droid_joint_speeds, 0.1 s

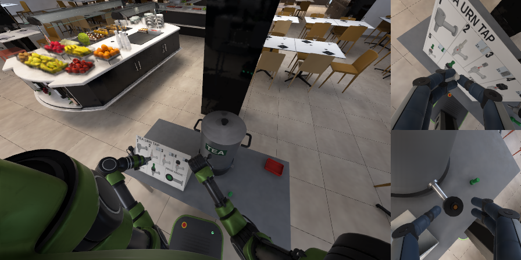R joints -45 3 103 -15 -83 169, 415 9 197, 3 -45 -89, -67 -67 32, 56, tips 0 -37 146, 12 36 147, -12 36 147. L joints 52 -17 131 57 -103 80, 369 381 278, 43 8 -90, 49 -85 16, 0, tips 0 10 145, 12 -9 147, -12 -4 145. Torso joints 771. Base. Camera 106 18 991, 61 13 -78, 22 -98 0

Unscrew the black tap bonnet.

[0.01, -0.02, -0.19, -0.01, 0.21, 0.04, 0.64, 0.000, 0.014, -0.002, 0.000, -0.018, -0.001, 0.000, -0.018, -0.001, 0.00, 0.00, 0.00, 0.00, 0.00, 0.00, 1.00, 0.000, 0.000, 0.000, 0.000, 0.000, 0.000, 0.000, 0.000, 0.000, 0.000, 0.000, 0.000, 0.00]
